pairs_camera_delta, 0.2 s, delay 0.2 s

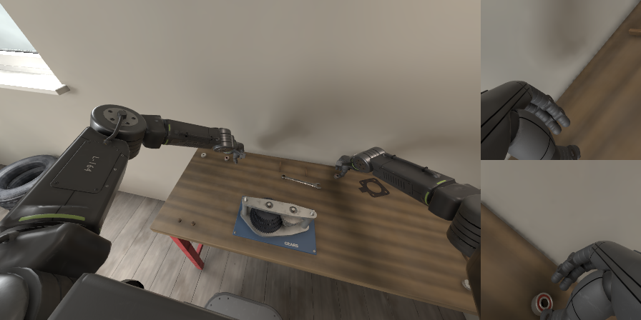R 436 52 734, 0 69 72, 27 -70 67, 30, tips 12 18 105, 20 61 106, 6 60 105, -8 33 56, -18 33 50. L -10 -5 757, 0 69 72, -42 65 -63, 22, tips 13 -22 105, 18 -56 105, 3 -57 105, -11 -57 102, -23 -59 92. Base. Camera 1425, 0 -69 -72

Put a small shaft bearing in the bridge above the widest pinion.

R: position x=+0 y=+0 z=+0 rotation rx=-0.1 ry=-0.1 rz=+0.1 grip=-1 thumb thumb_x=+0 thumb_y=+0 thumb_z=+0 index index_x=+0 index_y=+0 index_z=+0 middle middle_x=+0 middle_y=-1 middle_z=+0 ring ring_x=+0 ring_y=+1 ring_z=-1 little little_x=-1 little_y=+1 little_z=-1 | L: position x=-2 y=-2 z=+7 rotation rx=+0.4 ry=+0.0 rz=-0.2 grip=+1 thumb thumb_x=+0 thumb_y=+0 thumb_z=+0 index index_x=+0 index_y=+0 index_z=+0 middle middle_x=+0 middle_y=+1 middle_z=+0 ring ring_x=+0 ring_y=+1 ring_z=+0 little little_x=+0 little_y=+0 little_z=+0 | base forward=+0 left=+0 turn_left=+0.0
